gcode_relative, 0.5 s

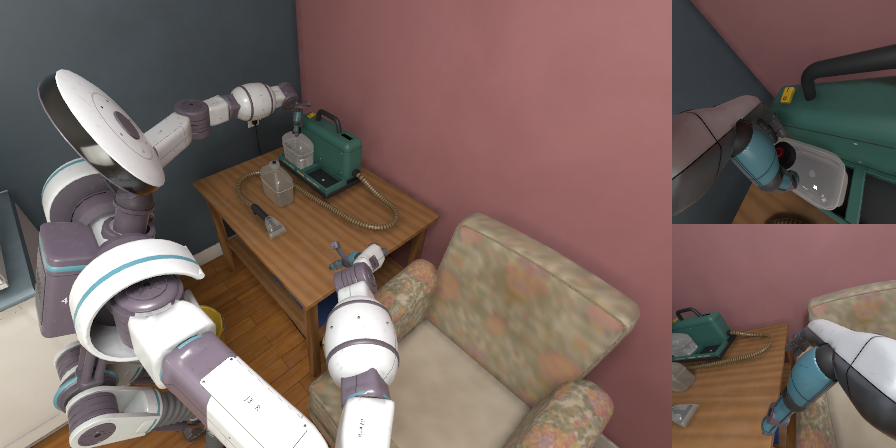R 609 -194 984, 8 71 -70, 99 -12 -1, 119, tips 22 -14 152, 30 130 153, 6 131 154. L 969 670 943, 0 1 -100, -66 -75 -1, 66, tips 22 -15 153, 30 -101 154, 6 -101 154. Base. Camera 119 -726 1797, 45 57 -68, 79 -62 0

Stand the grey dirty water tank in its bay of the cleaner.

T2 G91 G1 X0.1 Y0.3 Z49.4
